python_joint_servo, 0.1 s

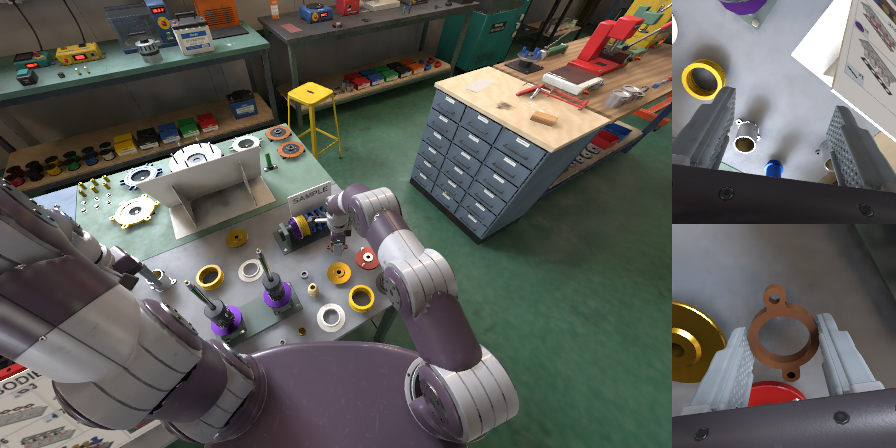R joints -21 71 8 61 0 40 109, 541 -5 800, 0 0 -100, 100 3 0, 52. L joints 54 5 11 120 -1 45 4, 240 434 1064, -1 -1 -100, -84 55 1, 74. Torso joints 735. Base. Head 0 52. Camera 17 1 1604, 61 0 -79, 0 -100 0
right.servo_j([-0.363, 1.232, 0.140, 1.068, 0.005, 0.702, 1.896])
right.gripper.move(0.052)
left.servo_j([0.935, 0.095, 0.188, 2.091, -0.010, 0.778, 0.066])
left.gripper.move(0.074)
torso.move(0.735)
base.move(0.000, 0.000, 0.000)
head.move(-0.001, 0.908)

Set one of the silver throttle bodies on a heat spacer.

right.servo_j([-0.347, 1.074, 0.162, 1.192, 0.010, 0.721, 1.908])
right.gripper.move(0.042)
left.servo_j([0.899, 0.249, 0.166, 1.914, -0.007, 0.813, 0.154])
head.move(0.001, 0.908)
